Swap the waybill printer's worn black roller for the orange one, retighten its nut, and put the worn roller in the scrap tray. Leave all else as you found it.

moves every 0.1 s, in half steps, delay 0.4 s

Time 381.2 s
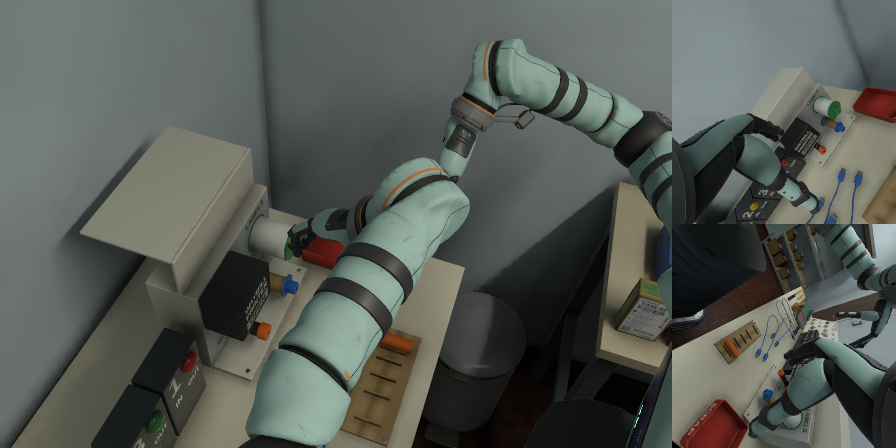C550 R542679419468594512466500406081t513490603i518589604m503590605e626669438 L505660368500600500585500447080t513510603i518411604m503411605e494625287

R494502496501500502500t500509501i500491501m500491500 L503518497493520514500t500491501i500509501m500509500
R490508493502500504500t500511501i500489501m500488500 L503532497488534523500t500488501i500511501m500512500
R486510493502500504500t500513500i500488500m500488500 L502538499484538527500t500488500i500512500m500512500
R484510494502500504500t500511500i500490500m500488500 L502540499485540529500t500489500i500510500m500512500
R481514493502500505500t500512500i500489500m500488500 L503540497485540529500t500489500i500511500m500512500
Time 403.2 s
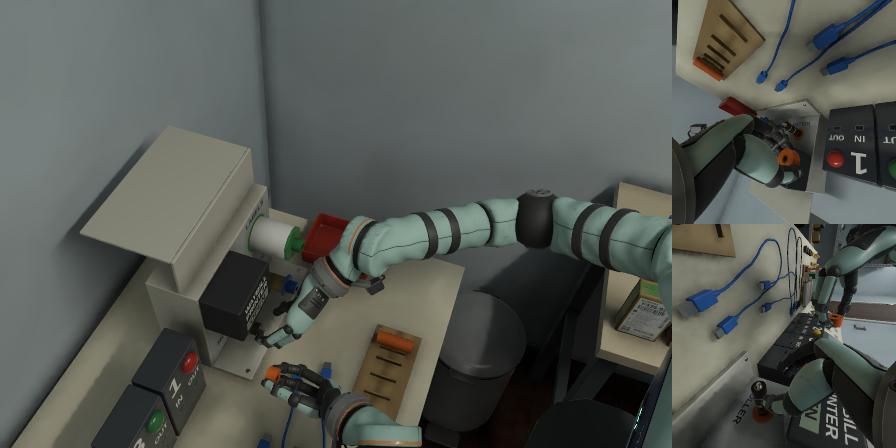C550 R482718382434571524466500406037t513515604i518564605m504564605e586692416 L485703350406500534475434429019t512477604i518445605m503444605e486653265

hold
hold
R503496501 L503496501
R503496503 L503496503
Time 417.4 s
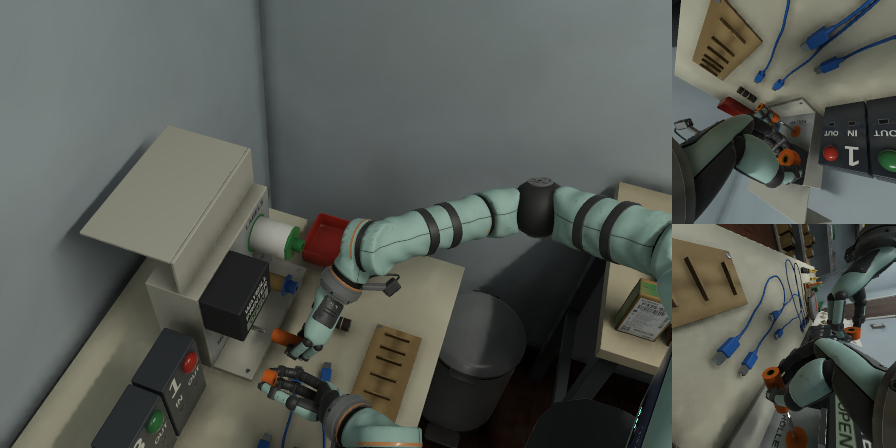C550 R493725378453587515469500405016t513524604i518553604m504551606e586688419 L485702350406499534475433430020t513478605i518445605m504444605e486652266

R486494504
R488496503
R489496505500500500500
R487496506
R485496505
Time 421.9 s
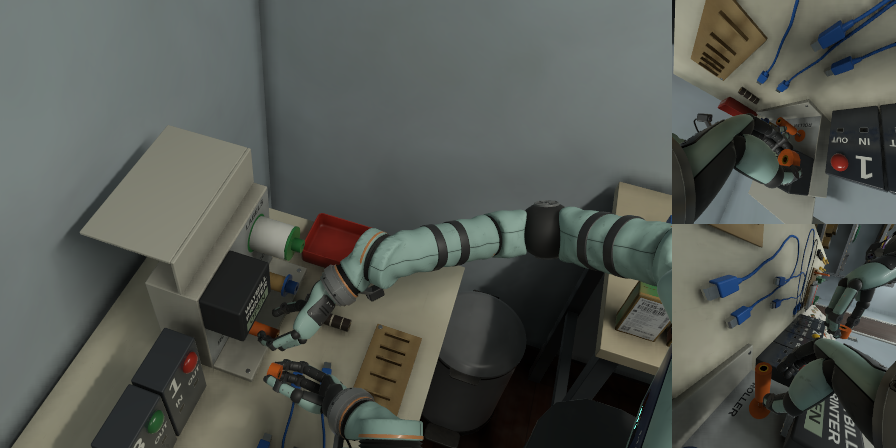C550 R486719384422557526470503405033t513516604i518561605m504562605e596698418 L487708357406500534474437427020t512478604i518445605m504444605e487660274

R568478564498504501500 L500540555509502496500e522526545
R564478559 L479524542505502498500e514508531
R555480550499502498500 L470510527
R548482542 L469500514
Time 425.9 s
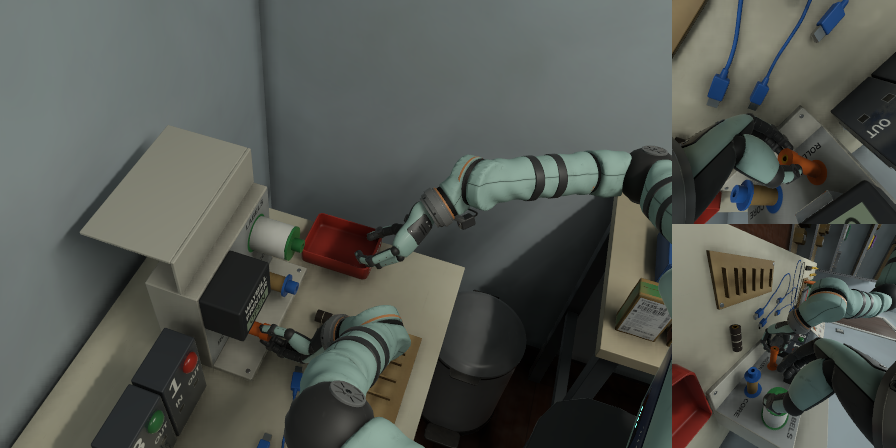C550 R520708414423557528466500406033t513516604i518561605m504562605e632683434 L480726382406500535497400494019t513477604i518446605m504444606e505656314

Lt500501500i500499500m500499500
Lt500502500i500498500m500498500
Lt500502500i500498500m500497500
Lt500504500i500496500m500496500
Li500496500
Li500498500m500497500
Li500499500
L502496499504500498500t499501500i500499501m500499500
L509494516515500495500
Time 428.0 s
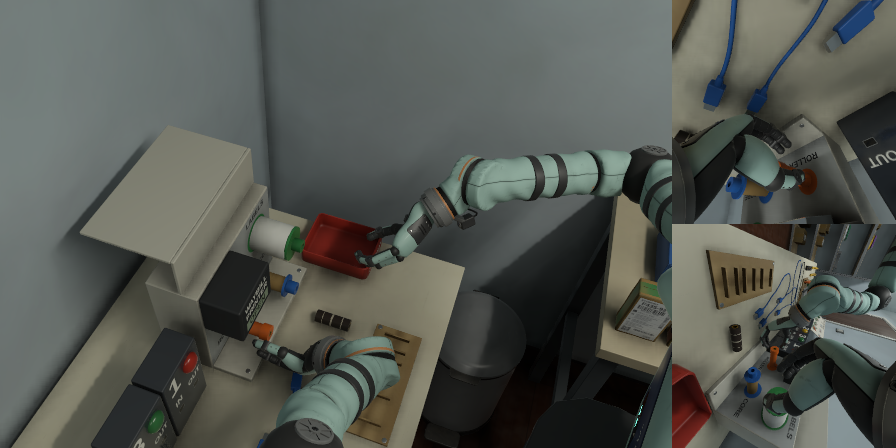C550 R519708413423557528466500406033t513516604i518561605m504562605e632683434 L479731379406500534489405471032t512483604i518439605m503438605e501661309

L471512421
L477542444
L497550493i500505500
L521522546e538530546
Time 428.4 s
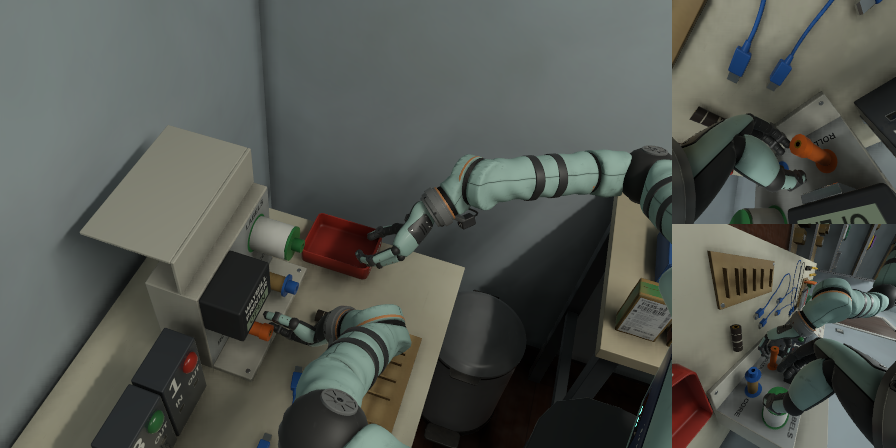C550 R520708414423557528466499406033t513516604i518561605m504562605e632683434 L482722386406500535489405471033t512483604i517437605m503439605e500655309

L531482574e545504556
L521450546e519476529
L504444498t492493499
L479472448t498497500i500499500
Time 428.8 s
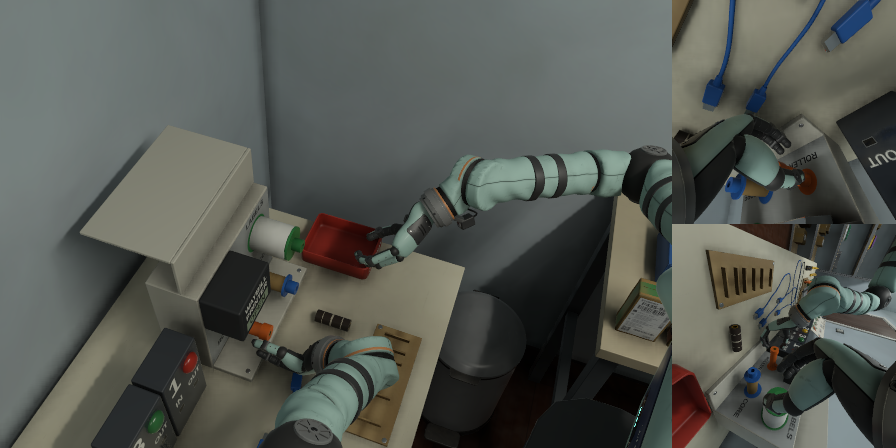C550 R519708413423557528466500406033t513516604i518561605m504562605e632683434 L479731379406500534489405471032t512483605i518438605m503438605e501661309

L469512422t500499500
L477542444i501507499
L497550493i501506499m502507499
L521522546i501502500
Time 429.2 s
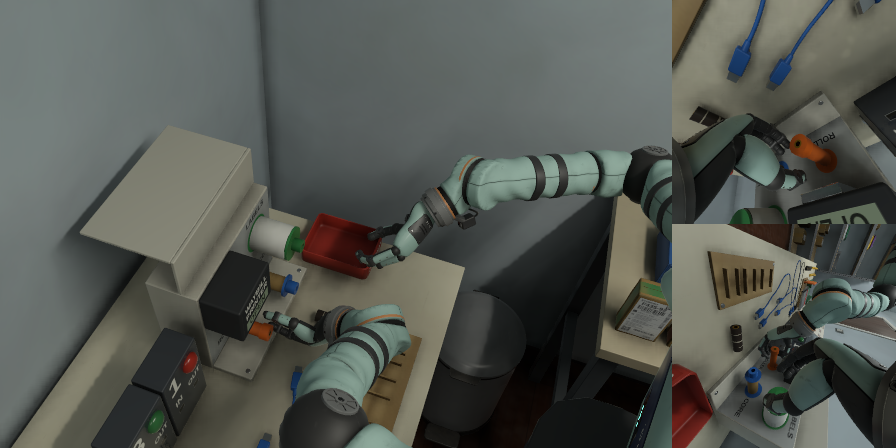C550 R520708414423557528466499406033t513516604i518561605m504562605e632683434 L482722386406500535489405471033t512483604i517437606m503438605e500655309

L531482574i501500500m500501500
L522450545e520474530
L504442500t491493499e492454497
L480472450t497497499e468468462
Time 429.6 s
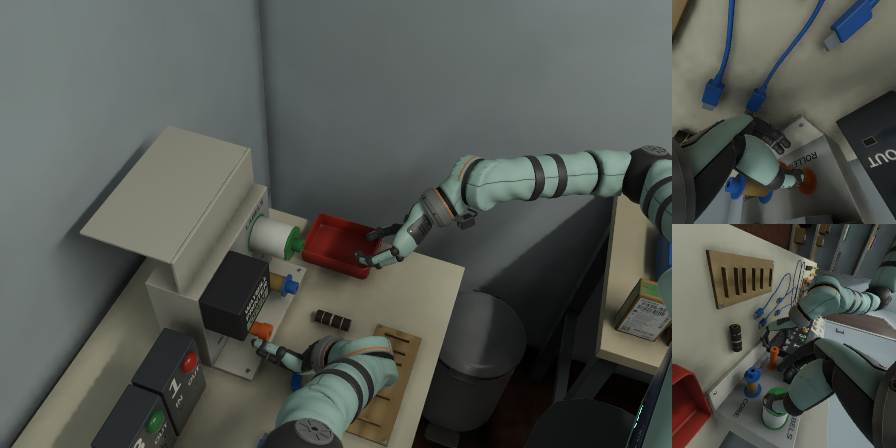C550 R519708413423557528466500406033t513516604i518561605m504562605e632683434 L479731379406500534489405471031t512483605i517439605m503438605e501662309

L468514420t500499500e462496449
L477544444i501507500
L497550493i500506500
L521522546i500502500
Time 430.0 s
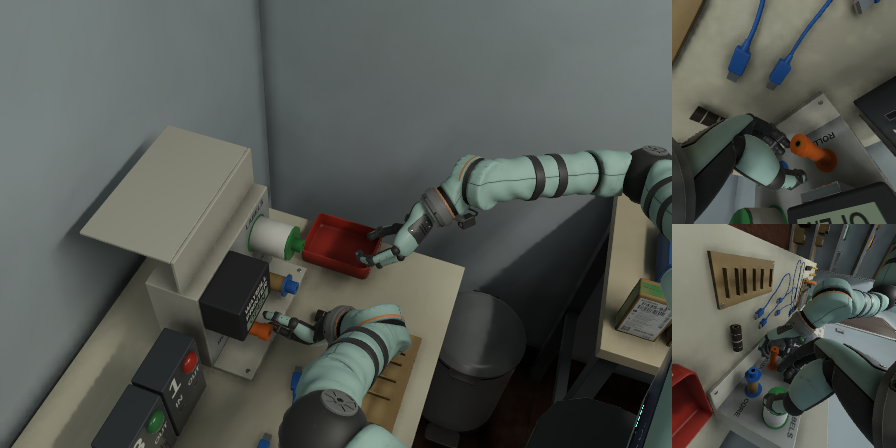C550 R520708414423557528466499406033t513516604i518561605m504562605e632683434 L482721386406500535489405471033t512483605i518437605m503439605e500655309

L531482574
L522448545i500499500
L504442500t491493499i500499500
L480472450
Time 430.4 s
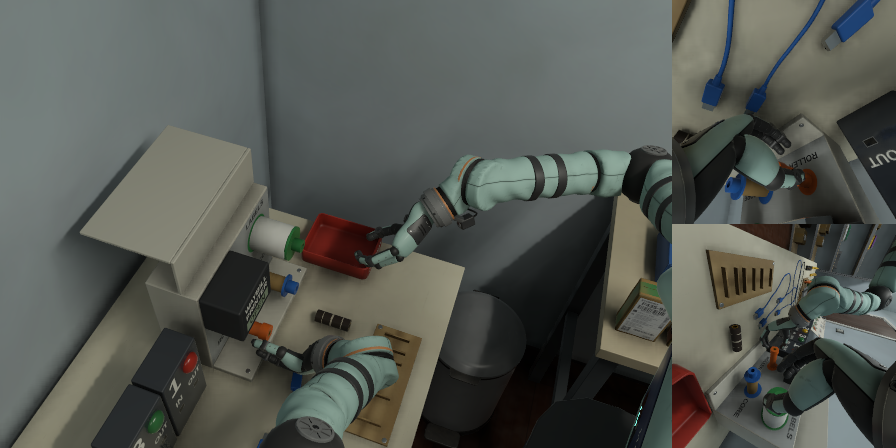C550 R519708413423557528466500406033t513516604i518561605m504562605e632683434 L479731380406500534489405471032t513483605i518439605m503438605e501661309

L468512420e464492450
L477544444i501507499e485520476
L496550491i501506499m502507499
L521522546i500502500
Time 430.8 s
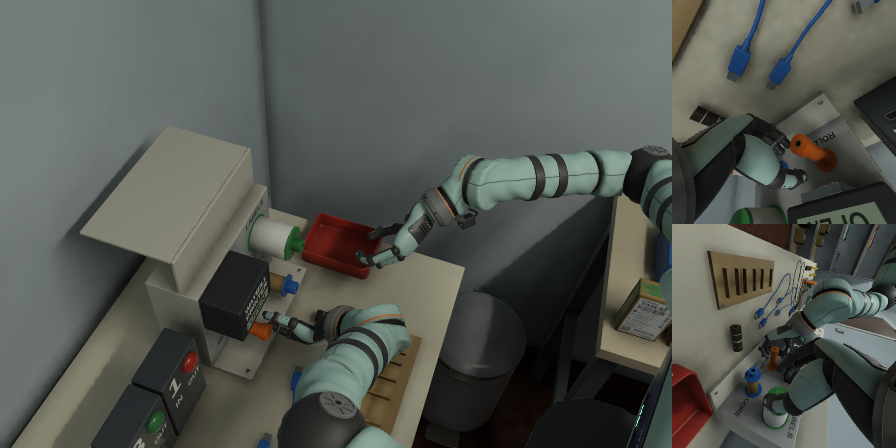C550 R520708414423557528466499406033t513516604i518561605m504562605e632683434 L482722386406500535489405471033t513483605i517437606m503439605e500656308

L532484576
L521466547i500499500
L508468507
L499478492t497496500
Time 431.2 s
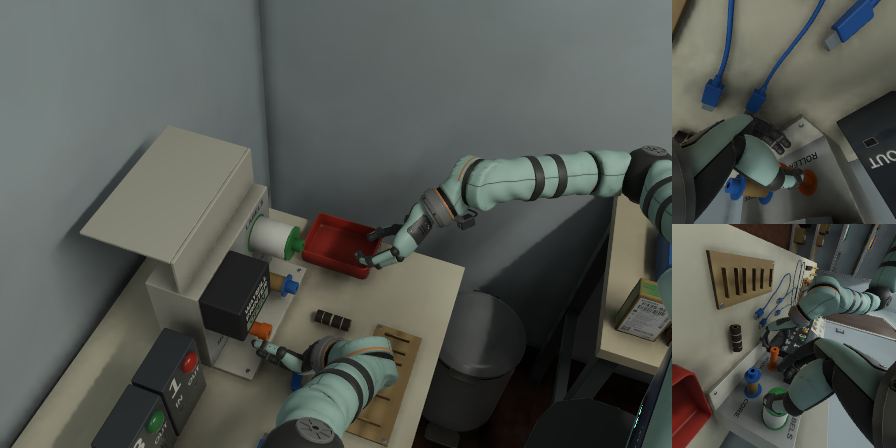C550 R519708413423557528466500406033t513516604i518561605m504562605e632683434 L479731379406500534489405471031t513482604i518439605m503438605e501661309

Lt499499500
hold
hold
L500482496
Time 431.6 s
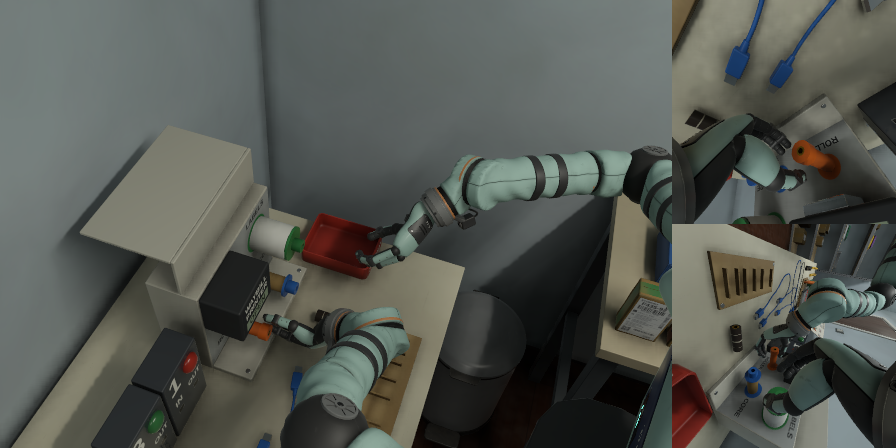C550 R520708414423557528466500406033t513516604i518561605m504562605e632683434 L482725388406500534489405471032t513483604i518438605m504439605e503659312

L497470488
L483490453e478482470
L471518425e469498455
L479542448i501509500e485526476
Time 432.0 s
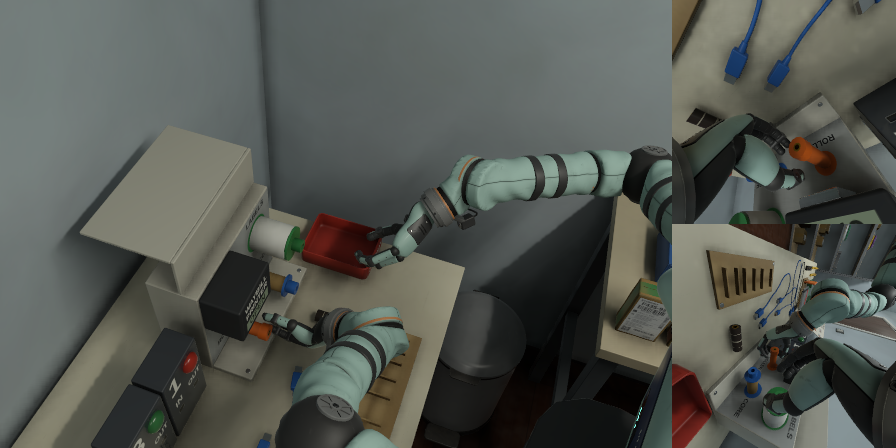C550 R520708414423557528466500406033t513516604i518561605m504562605e632683434 L482724387406500534489405471031t512483604i518438605m504439605e502658311

L497552493e512546512
L519522546i500502500e536534545
L531480574
L522448545t498499500i500499500
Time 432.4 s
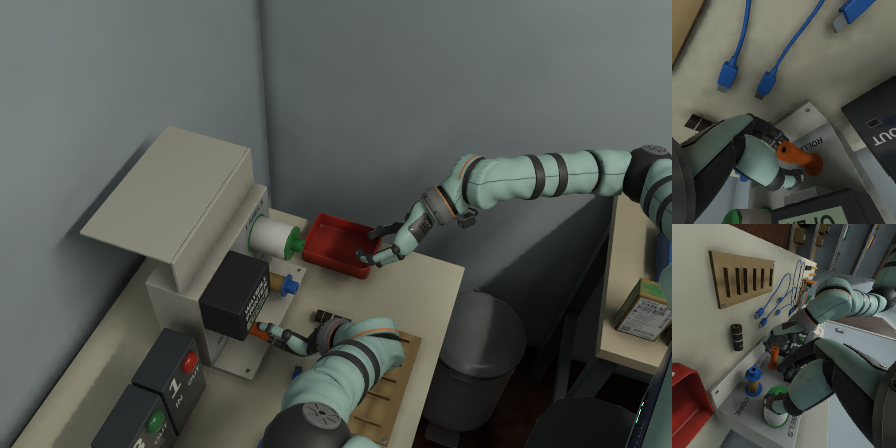C550 R520709414423557528466500406033t513516604i518561605m504562605e632683434 L478725378406500535489405471035t512483604i518436605m503434606e498658305

L504442500t491493500i500499500
L481472449
L469514422t499499500
L477544444i501508500
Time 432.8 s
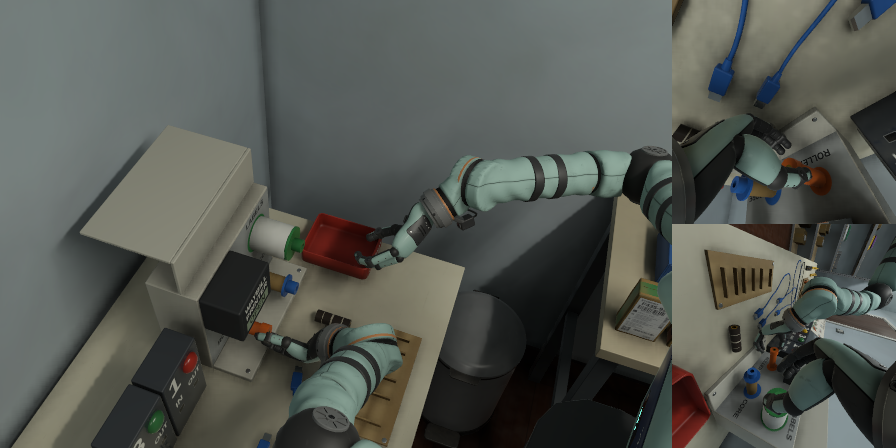C550 R520708413423557528466500406033t513516604i518561605m504562605e632683434 L481727387406500534489405470036t517487605i517439605m504439605e503659312

L496550491i501505500e516540515
L521522546e537528549
L532480576i501500500
L521450546
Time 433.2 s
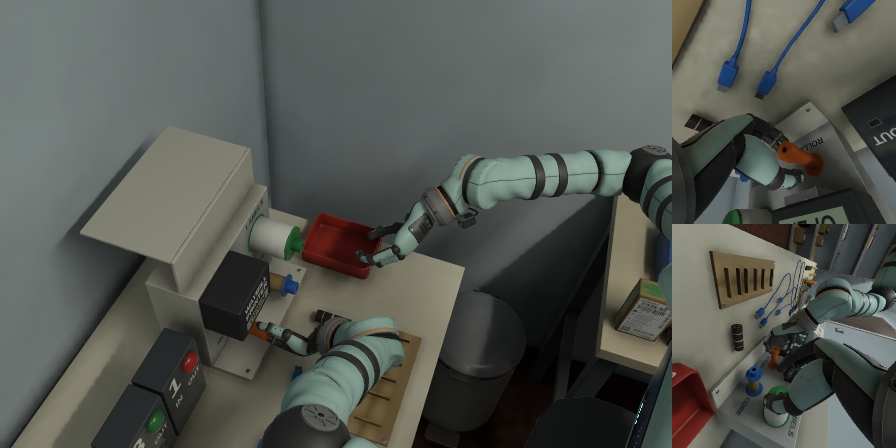C550 R520708414423557528466500406033t513516604i518561605m504562605e632683434 L478725378406500535489405471035t512483605i517436605m503435606e497658304

L504440500
L481472449
L469512422
L477542444501498502500i501507499
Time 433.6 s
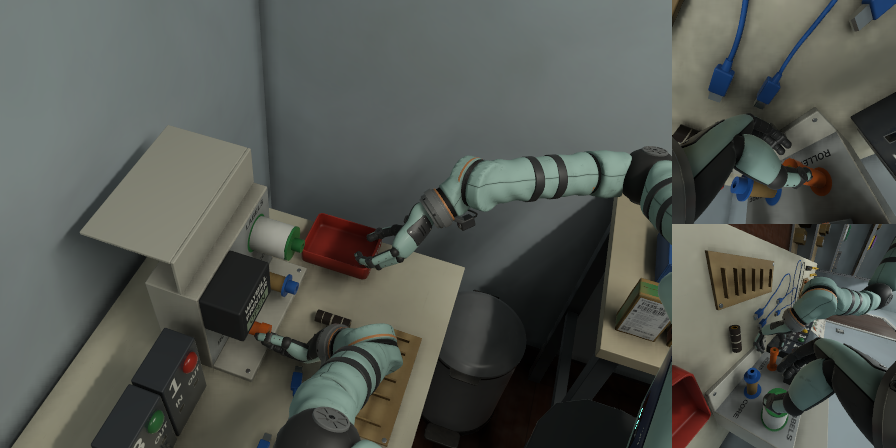C550 R520708413423557528466500406033t513516604i518561605m504562605e632683434 L481727387406500534489405470036t517488605i518439606m504439605e503660312

L497550493
L521522546e538528546
L531482574502500499500e543502555
L520448544513502494500
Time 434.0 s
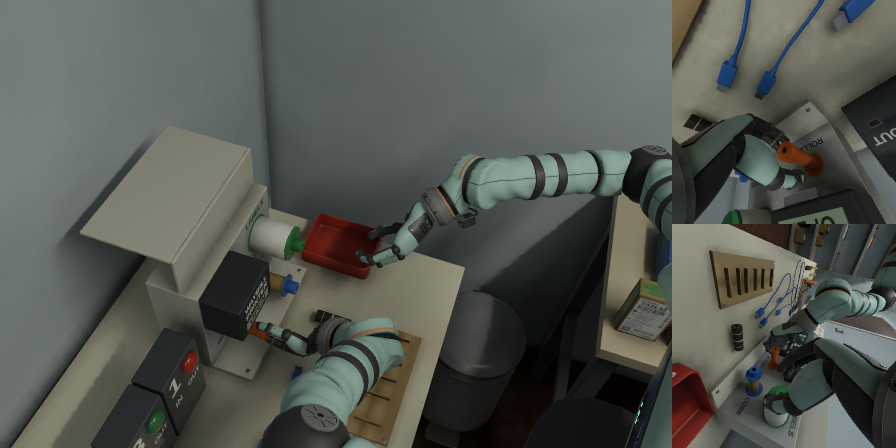C550 R520708414423557528466500406033t513516604i518561605m504562605e632683434 L478725378406500535489405471035t512483605i518437606m503434606e497659304

L503438497525502491500t490495500
L481478447532500488500t496496499
L470526424534500487500t499499500
L480540450534500487500
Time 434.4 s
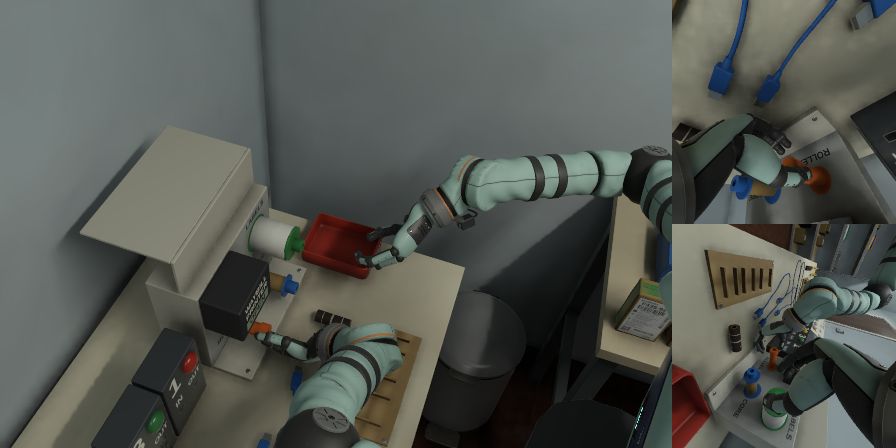C550 R520708413423557528466500406033t513516604i518561605m504562605e632683434 L481727387406499534489406468037t520488605i518439605m504439605e502660311

L496532491534500487500i500506500m502505499
L510502522534500489500i500501500m501504499
L516478530532500488500m500501500
L511480519519500494500e503504501
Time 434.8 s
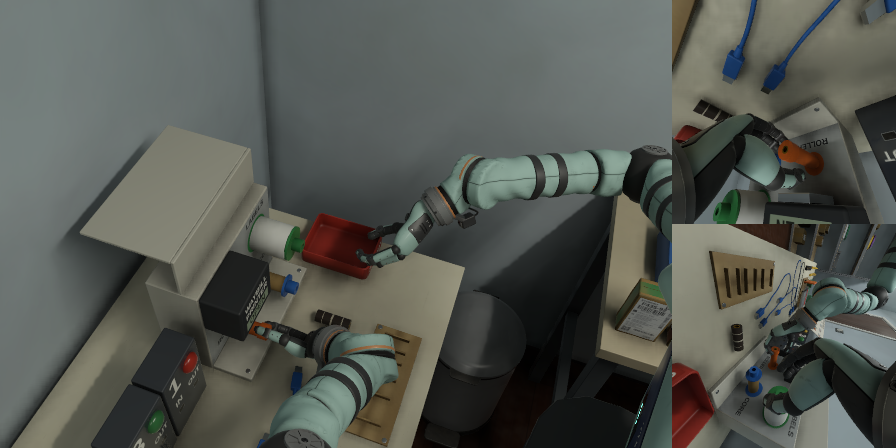C550 R520708414423557528466500406033t513516604i518561605m504562605e632683434 L478726379406500534481417447035t513483604i518436605m502434606e494663296

L504490505
hold
hold
hold
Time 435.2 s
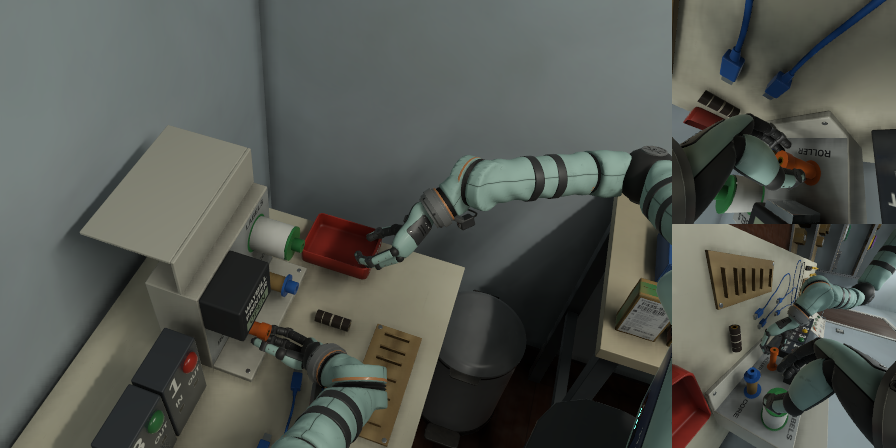C550 R520708414423557528466500406033t513516604i518561605m504562605e632683434 L479726383406500534474435429032t513483605i518439605m504439605e494669295

hold
Lt500494500i500505500m500505500
Li500510500
Lt500494500i500504500m500505500
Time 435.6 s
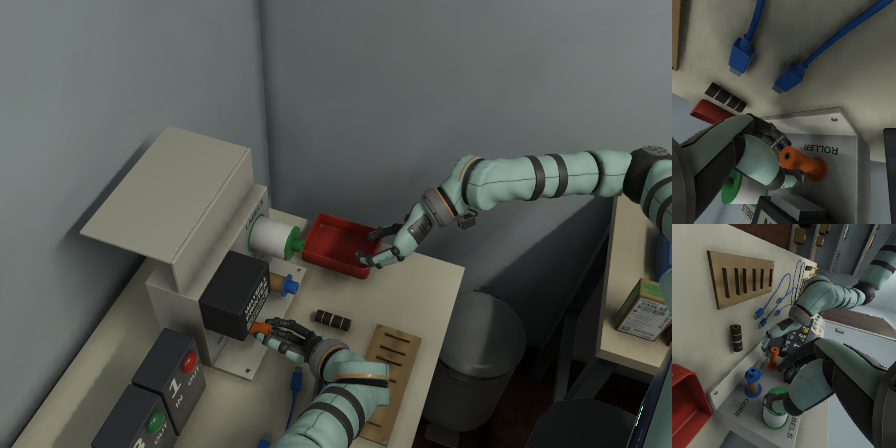C550 R520708414423557528466500406033t513516604i518561605m504562605e632683434 L480726383406499534474435428032t513483605i518438605m504439605e495669295

Lt500494500i500499500m500505500
Lt500491498i500508498m500503499
Lt503472488i499522492m500509496
Lt504464481i499528488m500512494
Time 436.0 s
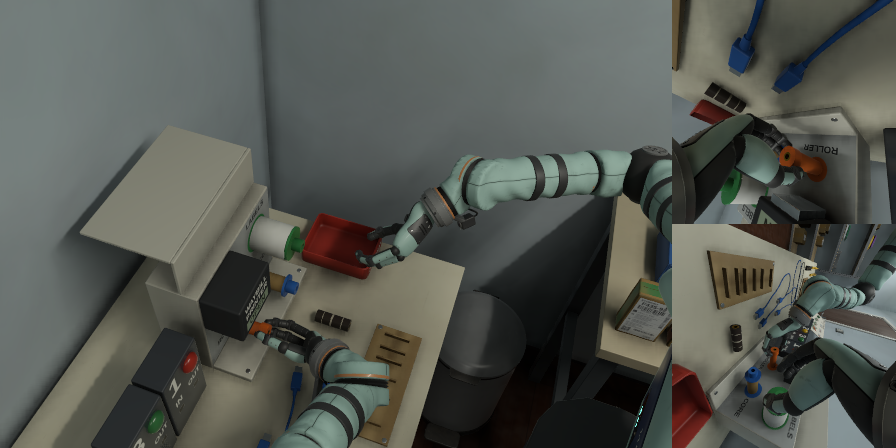C550 R520708414423557528466500406033t513516604i518561605m504562605e632683434 L480726383406499534474435428022t513478605i518442606m504444606e495669296

Lt504467484i498525490
L502496499485500505500t504468485
L502498499458500514500t504469486m501511496
L503498501440502523500t504469484i491518492m501512495
L503498501433500526500t503470485i490515493m502512495
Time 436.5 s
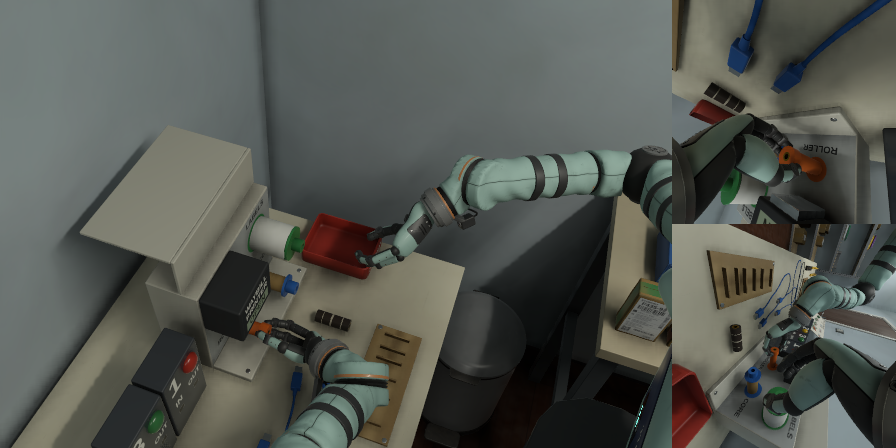C550 R520708414423557528466500406033t513516604i518561605m504562605e632683434 L480726383406499534474435428017t513475604i519444605m503445605e495668295

L503498503431500527500t501472487i492515493m502511496e542464569
L505494506431500527500t500475489i499516493
L505494506433500526500t497477490i499516494
L504494505433500526500t494479491i498514495m502510496
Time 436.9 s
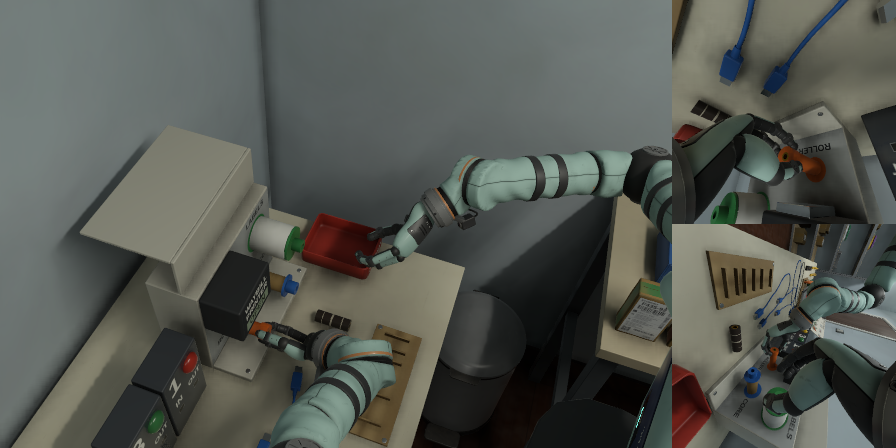C550 R520708413423557528466500406033t513516604i518561605m504562605e632683434 L479726382406500534486409460015t516474604i518447605m502444605e498661305

L506494504447500519500t490481492i498513495m502508496
L506494504474500510500t488483493m502508497
Lt492483493m501506498
Lt492482493i499515495
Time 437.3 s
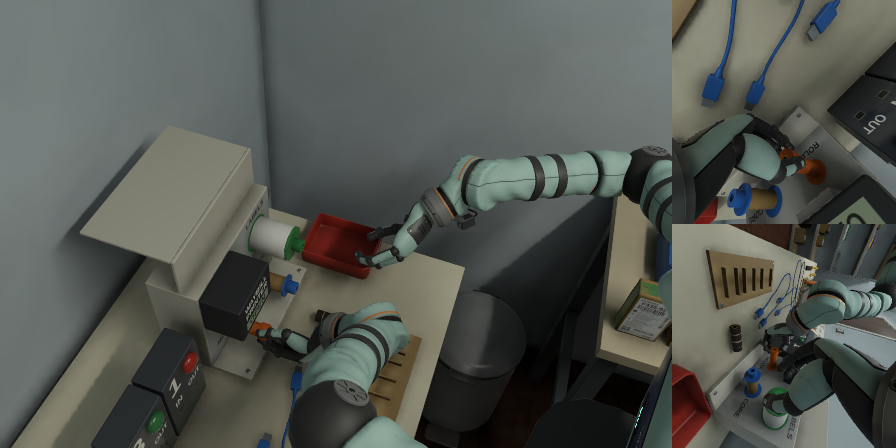C550 R520708413423557528466500406033t513516604i518561605m504562605e632683434 L479726383406500535504401511012t523472603i519448605m502447605e508658318

hold
Lt493485494i499513495m500505497
Lt491497499i499505498m500500499
Lt489510502i499495500m500494500
Lt488515502i499492500m501492501
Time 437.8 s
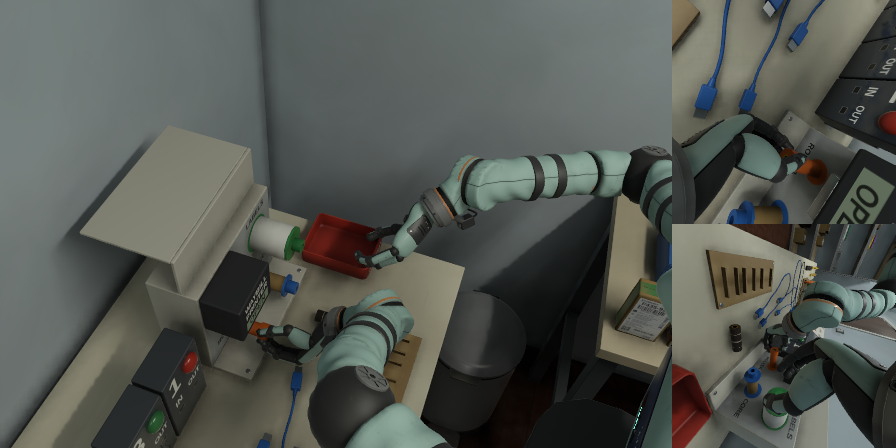C550 R520708413423557528466500406033t513516604i518561605m504562605e632683434 L479726383406500535508403522010t525469602i519447605m503446605e511659320

Lt487515502i500492500m501492501
Lt489511500i500493500
Lt496504500i500497500m500498500
Lt499500500i500500501
L498498495521500493500t502498500i500502500m500501500
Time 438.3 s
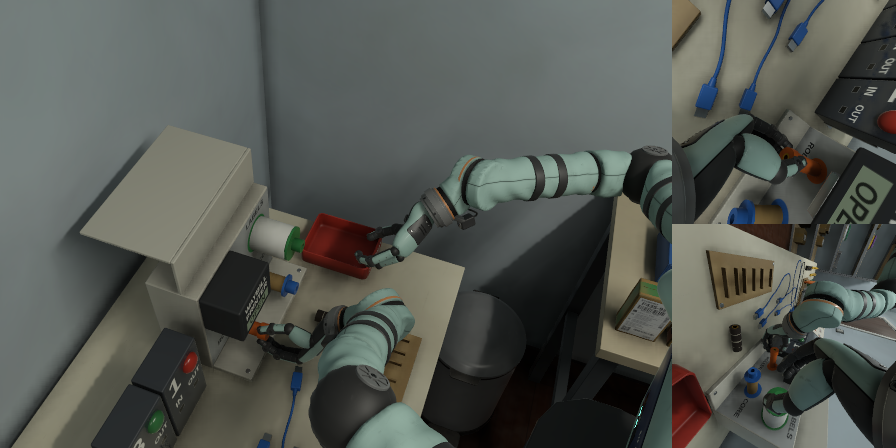C550 R520708414423557528466500406033t513516604i518561605m504562605e632683434 L480726383406500535508403522026t517479604i518441605m503440605e511659321

L498496496558500478500
L501496497582500468500
L500496496589500464500
L500496496592500465500
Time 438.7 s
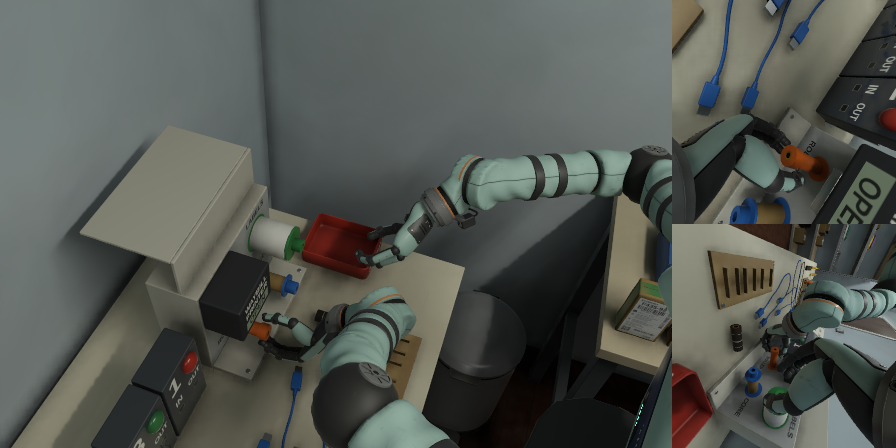C550 R520708414423557528466500406033t513516604i518561605m504562605e632683434 L480726384406500535507402520035t511485604i518437606m504437605e510658319

L503496497592502465500e458552422
L503496497569502473500
L500498496532502488500
L501498497
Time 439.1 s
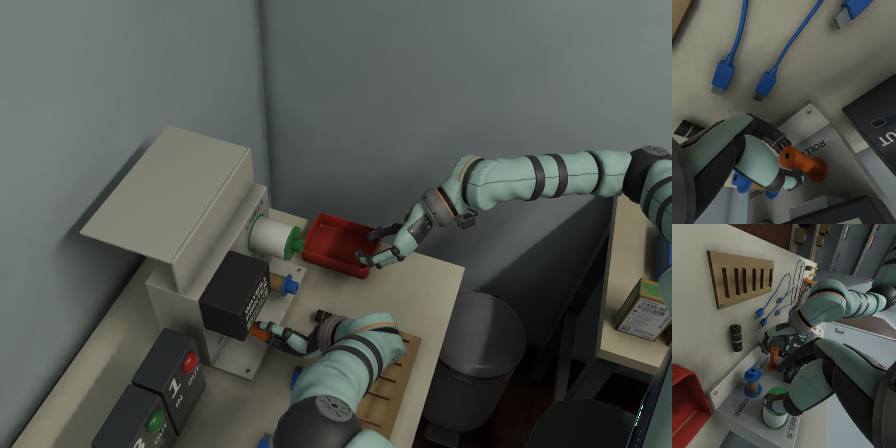C550 R520708414423557528466500406033t513516604i518561605m504562605e632683434 L479726383406500534486410460033t513484604i518438605m504438605e498661304

hold
hold
Lt500495500i500505500m500505500
Lt500490500i500510500
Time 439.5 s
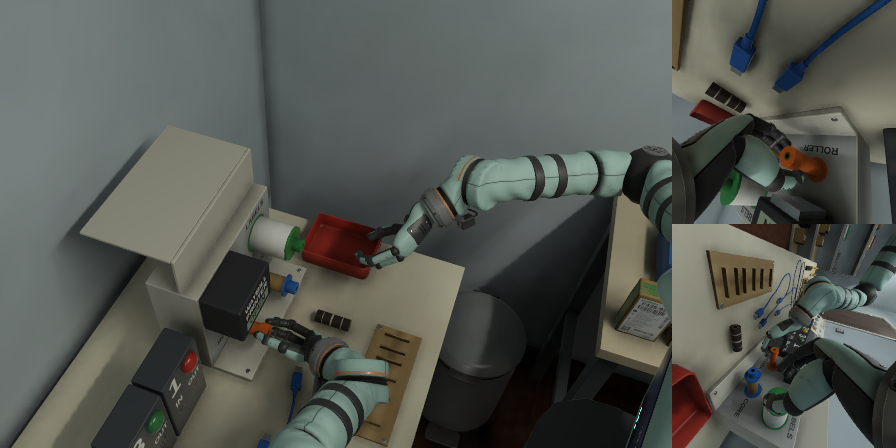C550 R520708414423557528466500406033t513516604i518561605m504562605e632683434 L480726383406501534473436428033t513484604i518438605m504438605e494667296

Li500505500m500505500
Lt500497500i499500500m500505500
Lt500501500i500502500m500503500
Lt502480493i499516495m500506497
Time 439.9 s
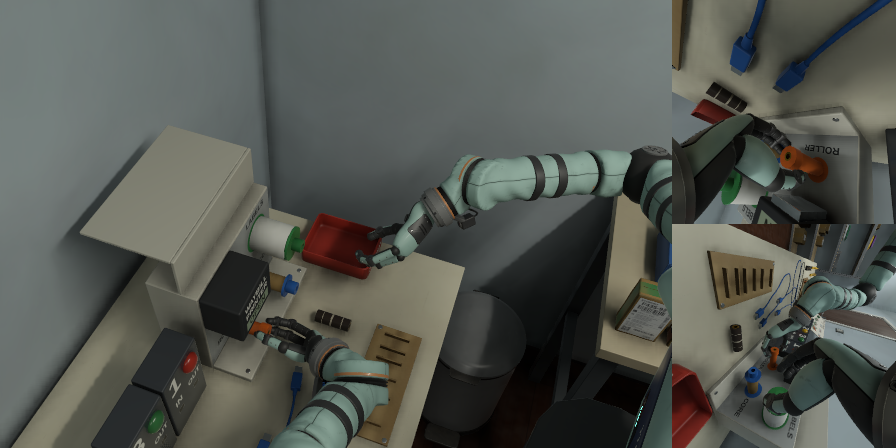C550 R520708414423557528466500406033t513516604i518561605m504562605e632683434 L480726383406500535473436428029t513482604i518440605m504440605e494667296

Lt505462481i499529488m500512494
hold
L501496497485500507500i499527488
L502496499460500518500t505463480i498528487m501511495
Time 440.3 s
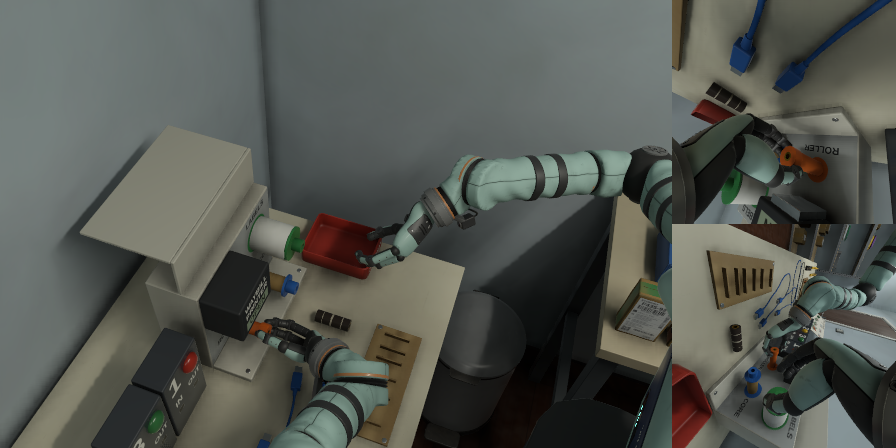C550 R520708414423557528466500406033t513516604i518561605m504562605e632683434 L480726383406500535473436428021t513478604i518443606m504445605e494667296

L502496499441500524500t505461478i498530486m501512495
L502498499433498526500t503460477i499530485e537456567
L501498497431498527500t500463480i500530486m501510496
L501498497431498527500t496466483i500527488m501507497
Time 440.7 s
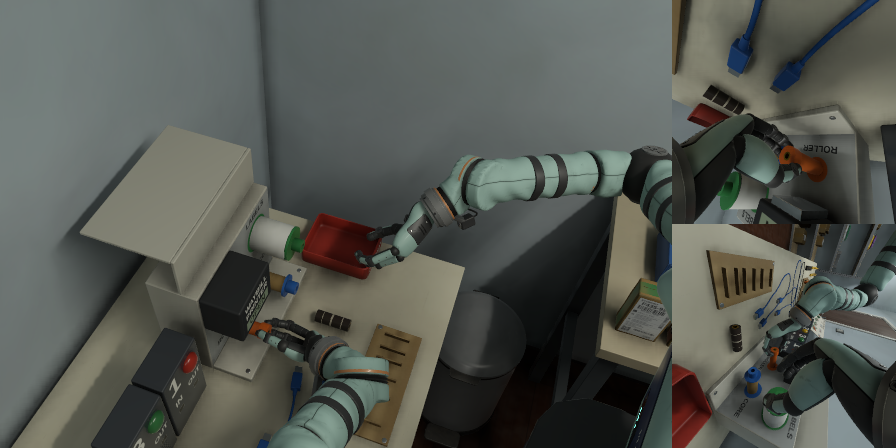C550 R520708414423557528466500406033t513516604i518561605m504562605e632683434 L480726383406499535478424438017t515476604i518444605m503447604e496664300

L500500496431498527500t492470486i500524490m501505498
L499500494431500527500t488474489i501522492m501502499
L501498493447500519500t485478491i501520493m501499500
L500498491475498509500t484481492i501518494m501497500
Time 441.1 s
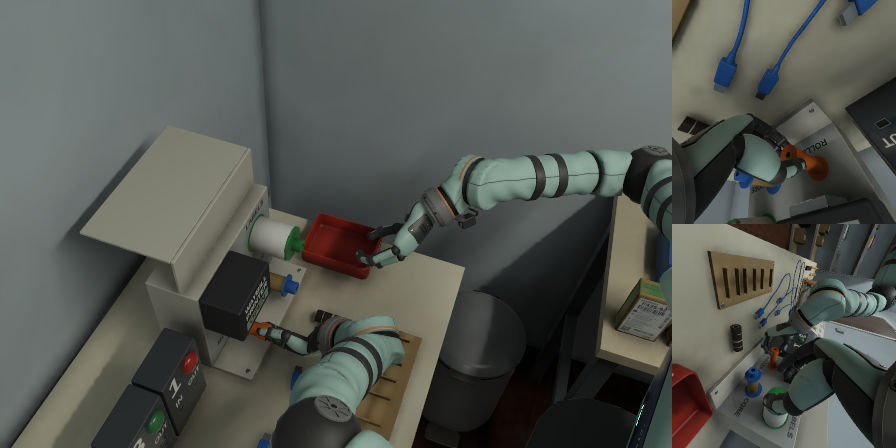C550 R520708414423557528466500406033t513516604i518561605m504562605e632683434 L480726384406499534495401485015t523474603i516444606m502450604e504657313

Lt484484494i502517495m501496501
Lt485485494i502516495
Lt492482493i501519493m501499500
Ri500501500m500501500 Lt498491497i499510497
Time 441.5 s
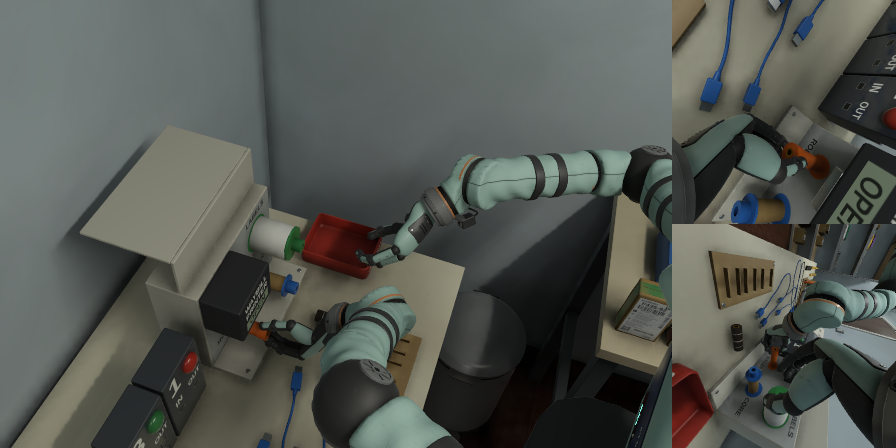C550 R520708414423557528466500406033t513516604i518561605m504562605e632683434 L480726385406500535508403522015t523474604i516442606m503452603e511658321

Lt502500500i499499500m500502499
Lt502500500i499498500m500501500
Rt500499500 Lt502501500i499497500m500499500
Lt501501500i499497500m500498500
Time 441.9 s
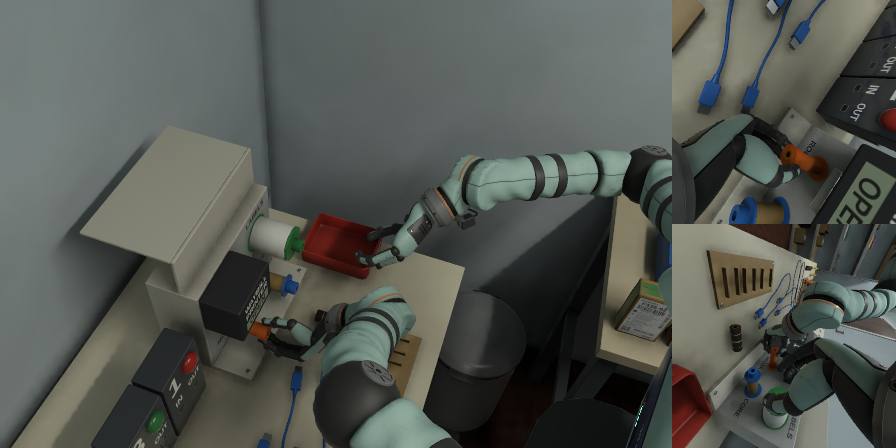C550 R520708414423557528466500406033t513516604i518561605m504562605e632683434 L480726384406500534508403522018t512476604i518443606m503448604e511659321

Lt501502500i499497500m500497500
Lt500507500i500495500m500491500
Lt499507500i501498500m501490501
Lt499505500m501492501
Lt499501500m501497501
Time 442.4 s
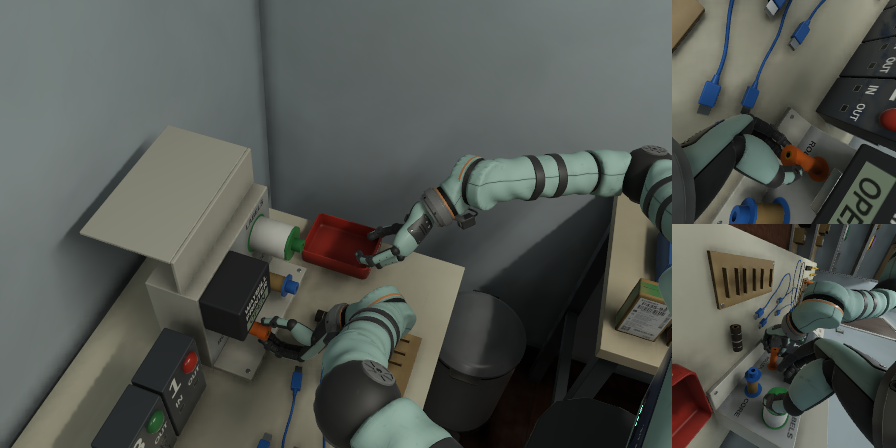C550 R520708414423557528466500406034t513516604i518562605m504563605e632683434 L480726384406500534508403523023t514478604i517439606m503446604e512659321

R499502492500500496500 L508496494503500501500
R494512481497500488500 L521496488508500499500m500501500
R488522473494500483500 L533496481515500493500
R484530465492500477500 L542492472522500490500
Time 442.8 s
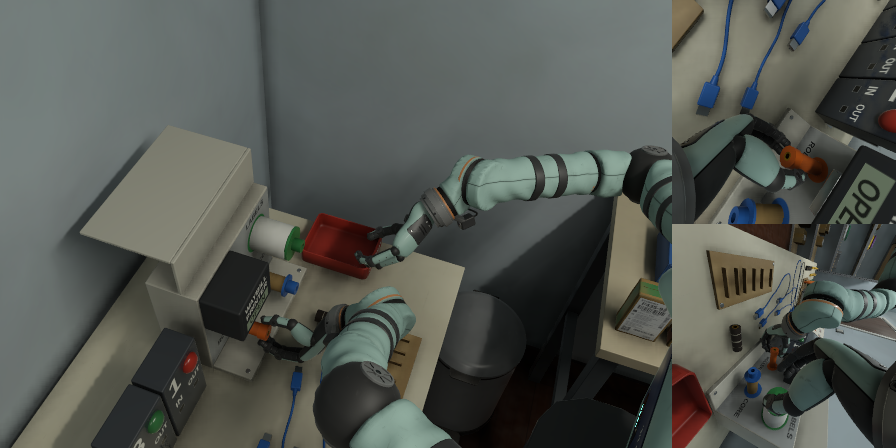C550 R520708414423557528466500406035t512516604i518562605m504563605e632683434 L480726384406500534508403522035t513485604i517437606m503437605e512659321

R483536462490500474500 L536482462532500488500
R481538458490500472500 L515466450542500486500
R481536458490500472500 L500456441547500483500e444454435
R483534462490498474500 L492452438550500480500e442460421
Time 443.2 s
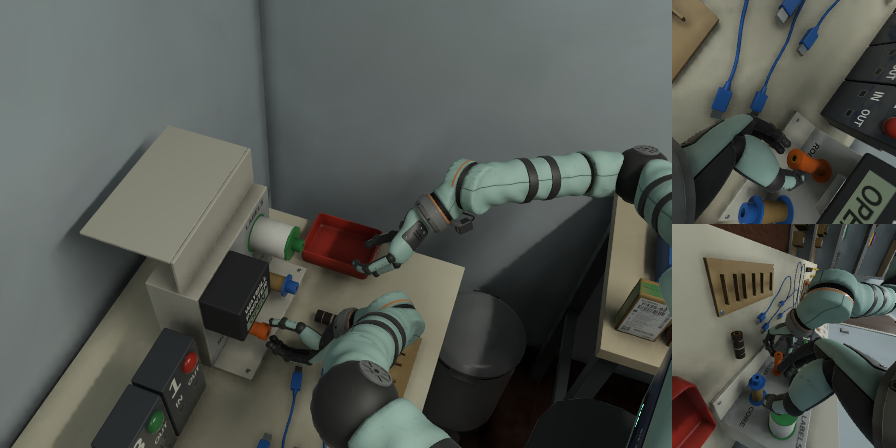C550 R518713410429566526466500406035t512516604i518562605m504563605e625684434 L486726381406500534505401514034t513484604i517437606m504437605e509656319

R485530467491498475500 L488450440551500481500e445472411
R488524473494500481500 L487452438551500481500e449482402
R492514482497500488500 L488452440549500482500
R498504490 L490452443547500483500
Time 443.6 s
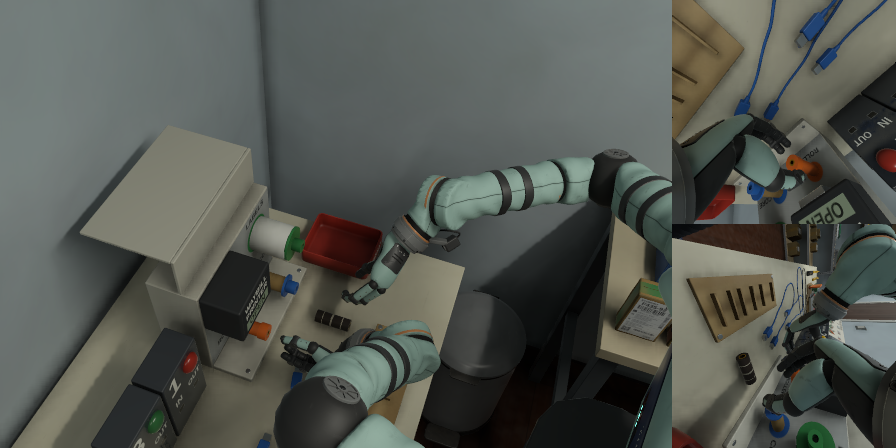C550 R514723401445581520466500406035t513516604i518562605m504563605e613685432 L489719370406500535494402482034t513484604i517437606m504437605e498646305

L490458449542500486500
L492466458534500487500
L494478472523500492500
L499490487
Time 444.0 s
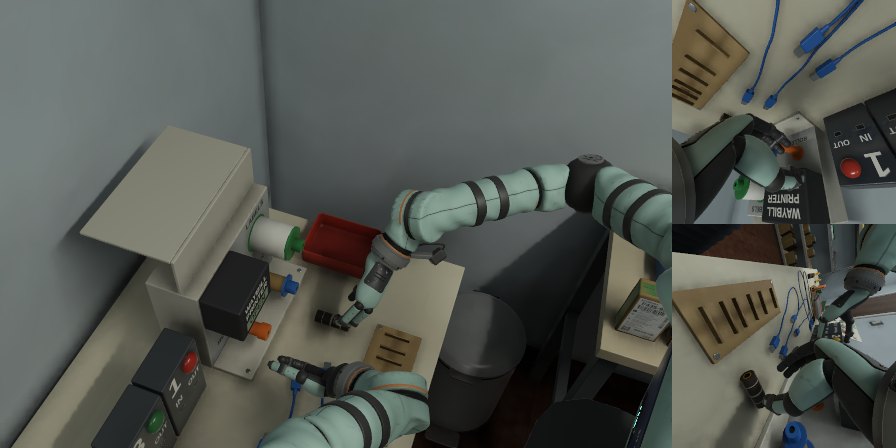C550 R512728396455588516467501406035t512516604i518562605m504563605e607686430 L486708357406500535481418447034t513484604i518437606m504437605e488643283

L501496497
hold
hold
hold
